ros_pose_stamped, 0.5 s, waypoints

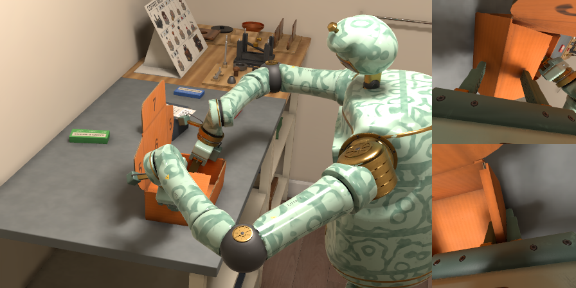R 541 -99 881, 36 0 -93, 1 -100 1, 10. L 520 119 942, 3 -70 -71, 0 -71 70, 63. Base. Camera 147 1577 1781, 17 -89 -42, -97 -22 5
right_pose: {position: {x: 0.5408, y: -0.0995, z: 0.8806}, orientation: {x: 0.983, y: 0.005, z: 0.182, w: 0.003}}
right_gripper: {position: 0.0096}
left_pose: {position: {x: 0.5199, y: 0.1193, z: 0.9423}, orientation: {x: 0.925, y: 0.004, z: 0.013, w: 0.379}}
left_gripper: {position: 0.0634}
base: {forward: 0.0000, left: 0.0000, turn_left: 0.000}

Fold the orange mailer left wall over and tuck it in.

right_pose: {position: {x: 0.5418, y: -0.0991, z: 0.8738}, orientation: {x: 0.982, y: 0.004, z: 0.188, w: 0.005}}
right_gripper: {position: 0.0084}
left_pose: {position: {x: 0.5248, y: 0.1101, z: 0.9258}, orientation: {x: 0.956, y: -0.013, z: 0.069, w: 0.283}}
left_gripper: {position: 0.0635}
base: {forward: 0.0000, left: -0.0001, turn_left: 0.000}
